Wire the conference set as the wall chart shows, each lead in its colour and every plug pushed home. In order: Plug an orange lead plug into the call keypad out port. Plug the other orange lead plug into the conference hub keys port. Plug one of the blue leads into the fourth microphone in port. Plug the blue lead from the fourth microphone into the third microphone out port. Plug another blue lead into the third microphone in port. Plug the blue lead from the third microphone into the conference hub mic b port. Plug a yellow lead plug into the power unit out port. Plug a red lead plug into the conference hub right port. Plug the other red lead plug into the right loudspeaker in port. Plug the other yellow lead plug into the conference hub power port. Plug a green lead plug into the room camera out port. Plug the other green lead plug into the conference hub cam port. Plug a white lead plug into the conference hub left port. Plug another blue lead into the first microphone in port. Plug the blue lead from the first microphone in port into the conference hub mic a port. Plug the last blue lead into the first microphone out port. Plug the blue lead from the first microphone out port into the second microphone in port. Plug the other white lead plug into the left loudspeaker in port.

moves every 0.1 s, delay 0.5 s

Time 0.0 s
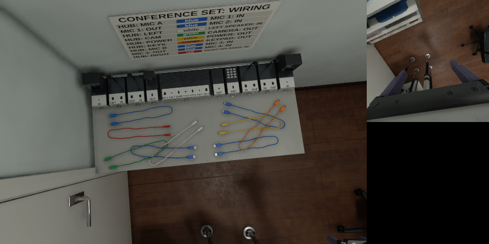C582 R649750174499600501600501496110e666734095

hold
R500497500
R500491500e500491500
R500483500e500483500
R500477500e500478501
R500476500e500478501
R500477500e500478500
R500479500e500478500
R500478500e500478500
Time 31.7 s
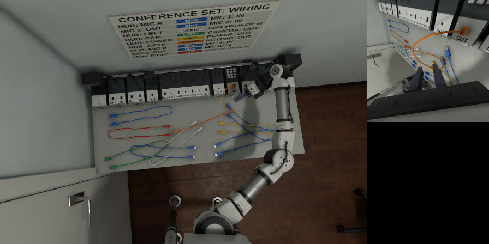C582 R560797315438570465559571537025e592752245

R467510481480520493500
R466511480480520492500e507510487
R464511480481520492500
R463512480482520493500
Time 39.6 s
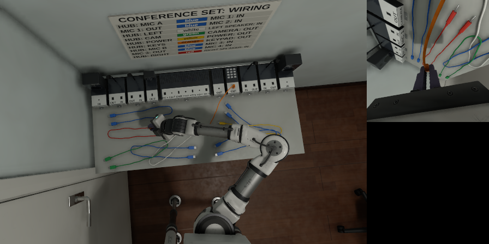C582 R461796285441580512558552437009e577715256

R540508535518488481500e509507495
R541511535517488480500
R539514534516488480500
R538516535515488479500
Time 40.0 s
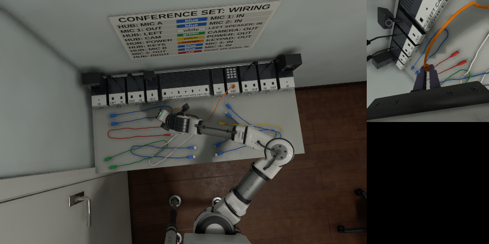C582 R474795298457585529579551465009e581715252

R535519533513489478500e490496507
R531522531510491481500e490500509
R526523528508494486500e492506509
R519522522505497492500
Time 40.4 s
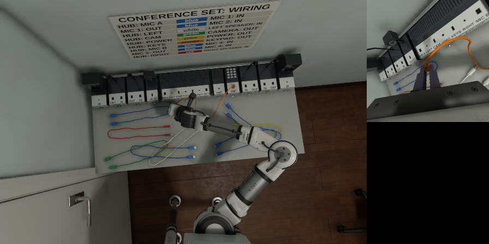C582 R490799312473586543593534490009e583716251

R513518517
R507513510
R503507505
R501503502
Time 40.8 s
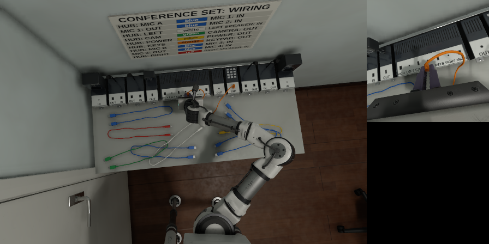C582 R504808326490583555599506509009e580715253

hold
hold
hold
hold
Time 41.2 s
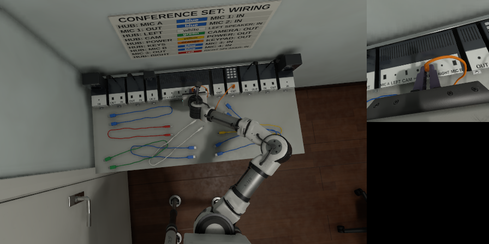C582 R509815332493581558599501511009e579721256

R500501500
R501503501499499499500
R501505501
R500506500499500500500
R500506500
R500505500
R501507500
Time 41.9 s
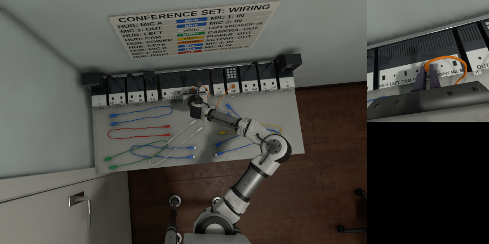C582 R509816332493581558599501511009e579721256

R501510500
R501512500
R501515501
R501517501e495507505
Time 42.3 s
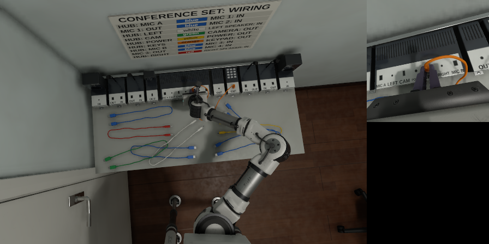C582 R509818332493582557599500511009e579722256

R500502501499500500500e500499500
hold
hold
hold
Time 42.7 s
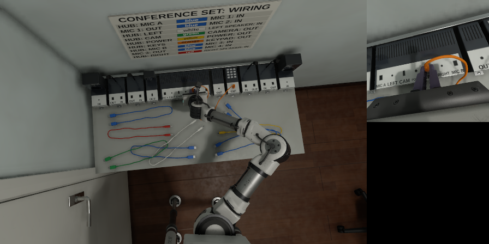C582 R509818332493581558599500511009e579723256

hold
hold
R500501499499500500500
hold
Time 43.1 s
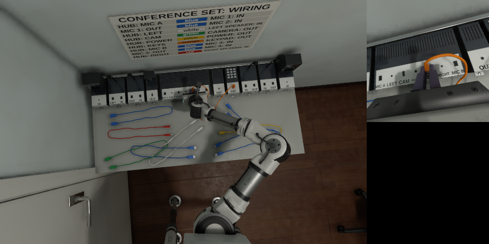C582 R509818333493581558599500511009e580723256

R500502499
R500503499
hold
R500504499
hold
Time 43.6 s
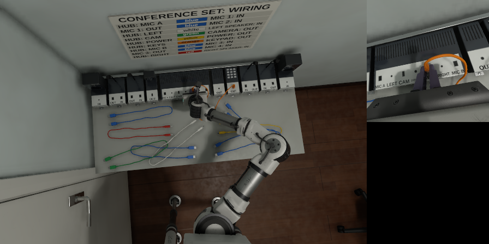C582 R510818333493582557599500511009e579723256

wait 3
R500504500
R501504500
R501503498
R501503499
R500504500
hold
hold
